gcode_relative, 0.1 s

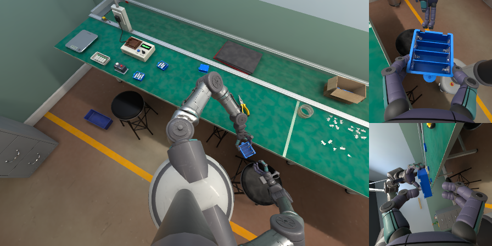R 367 12 97, -9 98 -19, -9 -20 -98, 31, tips 0 -21 84, 8 21 85, -8 21 85. L 337 100 106, 13 -73 -67, -98 -18 0, 52, tips 0 32 96, 8 -31 97, -8 -31 97. Camera -3 54 812, 10 35 -93, 96 -29 0

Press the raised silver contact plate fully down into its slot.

T1 G91 G1 X-1.0 Y5.1 Z0.3 A0.0 B0.0 C0.0 S31.6
T2 G91 G1 X0.0 Y0.0 Z0.0 A0.0 B0.0 C0.0 S37.4
